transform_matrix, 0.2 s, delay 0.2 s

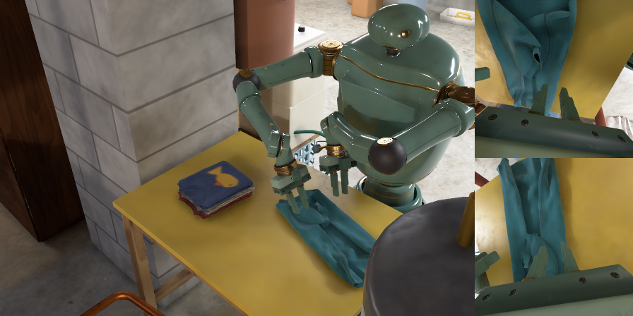R 497 0 87, -5 42 -91, 98 -14 -12, 27. L 349 33 86, 21 37 -91, -96 25 -12, 24. Base. Camera 1382 778 1098, -52 -63 -58, -75 66 -3
right matrix: 0.176 0.983 -0.055 0.497 0.898 -0.137 0.418 0.000 0.403 -0.122 -0.907 0.087; gripper: 0.027
left matrix: -0.180 -0.962 0.207 0.349 -0.898 0.246 0.366 0.033 -0.403 -0.120 -0.908 0.086; gripper: 0.024
base: 0.000 0.000 0.000

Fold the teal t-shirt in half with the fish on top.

right matrix: 0.176 0.983 -0.055 0.497 0.898 -0.137 0.419 -0.001 0.404 -0.123 -0.906 0.087
left matrix: -0.180 -0.962 0.207 0.349 -0.897 0.247 0.366 0.031 -0.403 -0.120 -0.907 0.085
base: -0.007 -0.058 0.000
